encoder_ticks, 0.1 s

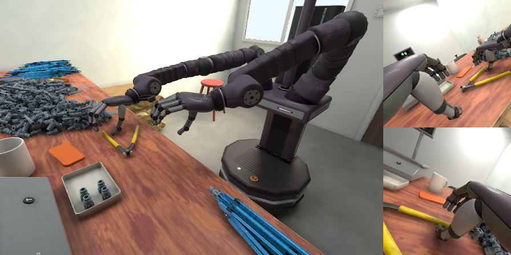R joints 19 90 72 21 88 -13 -169, 972 -182 28, 56 17 -81, 83 -12 55, 44, tips 16 13 139, 21 72 141, 4 72 141, -13 72 136, -28 76 121. L joints 8 53 23 82 -38 -15 0, 849 43 108, 47 -39 -79, -72 34 -60, 78, tips 15 5 140, 21 -88 141, 4 -89 141, -12 -89 136, -27 -92 120. Torso joints 382. Camera 1142 475 391, -58 -65 -49, -76 65 3
2264,3068,2869,2288,3055,1901,123,44,16,13,139,21,72,141,4,72,141,-13,72,136,-28,76,121,2141,2649,2312,2979,1620,1883,2052,78,15,5,140,21,-88,141,4,-89,141,-12,-89,136,-27,-92,120,382

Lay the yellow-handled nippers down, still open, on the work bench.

2272,3060,2846,2308,3031,1900,170,62,15,-4,138,22,72,141,4,72,141,-13,72,135,-28,75,120,2136,2596,2239,3008,1697,1879,2035,78,15,5,139,21,-88,141,4,-89,141,-12,-89,136,-27,-92,120,382
